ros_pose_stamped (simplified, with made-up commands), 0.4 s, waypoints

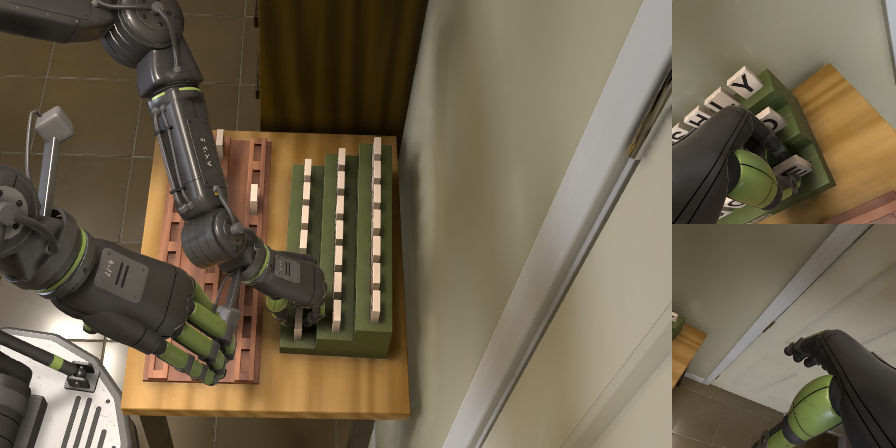R 453 -158 489, 0 0 -100, 100 0 0, 96, tips 15 -12 123, 21 106 124, 4 106 125, -13 107 122, -28 104 102. L 553 100 51, 4 0 -100, -99 -14 -4, 5, tips 15 -32 124, 16 -59 125, 6 -45 64, -10 -43 56, -22 -41 52. Base. Camera 614 -509 1235, -2 55 -83, 99 13 6
right_pose: {position: {x: 0.4534, y: -0.1582, z: 0.4889}, orientation: {x: -0.707, y: -0.707, z: 0.001, w: 0.001}}
right_gripper: {position: 0.0960}
right_thumb: {thumb_x: 0.0150, thumb_y: -0.0120, thumb_z: 0.1231}
right_index: {index_x: 0.0211, index_y: 0.1056, index_z: 0.1242}
right_middle: {middle_x: 0.0039, middle_y: 0.1063, middle_z: 0.1253}
right_ring: {ring_x: -0.0125, ring_y: 0.1067, ring_z: 0.1216}
right_little: {little_x: -0.0281, little_y: 0.1044, little_z: 0.1022}
left_pose: {position: {x: 0.5530, y: 0.0996, z: 0.0514}, orientation: {x: -0.756, y: 0.654, z: -0.016, w: 0.016}}
left_gripper: {position: 0.0051}
left_thumb: {thumb_x: 0.0154, thumb_y: -0.0322, thumb_z: 0.1242}
left_index: {index_x: 0.0162, index_y: -0.0593, index_z: 0.1251}
left_middle: {middle_x: 0.0064, middle_y: -0.0454, middle_z: 0.0643}
left_ring: {ring_x: -0.0099, ring_y: -0.0425, ring_z: 0.0565}
left_little: {little_x: -0.0222, little_y: -0.0408, little_z: 0.0516}
base: {forward: 0.0000, left: 0.0000, turn_left: 0.000}

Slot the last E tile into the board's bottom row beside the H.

right_pose: {position: {x: 0.4539, y: -0.1582, z: 0.4887}, orientation: {x: -0.707, y: -0.707, z: 0.001, w: 0.001}}
left_pose: {position: {x: 0.5536, y: 0.1030, z: 0.0885}, orientation: {x: -0.756, y: 0.654, z: -0.016, w: 0.016}}
left_gripper: {position: 0.0125}
left_thumb: {thumb_x: 0.0154, thumb_y: -0.0277, thumb_z: 0.1242}
left_index: {index_x: 0.0157, index_y: -0.0675, index_z: 0.1253}
left_middle: {middle_x: 0.0064, middle_y: -0.0424, middle_z: 0.0697}
left_ring: {ring_x: -0.0099, ring_y: -0.0414, ring_z: 0.0607}
left_little: {little_x: -0.0212, little_y: -0.0387, little_z: 0.0548}
